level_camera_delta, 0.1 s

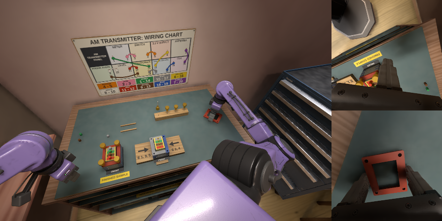R 299 628 530, 0 100 0, -58 0 -82, 79. L -324 501 137, 0 100 0, -92 0 38, 0. Base. Head -43 48. Camera 663, 0 74 67, 100 0 0

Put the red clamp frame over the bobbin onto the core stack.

R459475473500509500490 L500500500
